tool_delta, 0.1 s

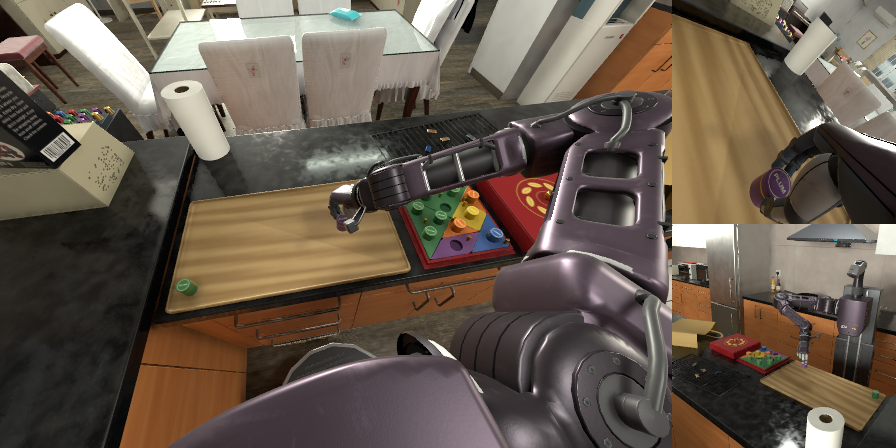R 15 447 322, 0 100 0, -65 0 76, 25, tips 13 17 105, 21 55 106, 6 56 105, -9 35 47, -18 35 43. Base. Head -19 56. Camera 547, 0 83 56, 100 0 0

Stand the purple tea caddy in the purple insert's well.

R444456500500500500485t502514497i499491498m500495498r500500500l500500500 B500500500
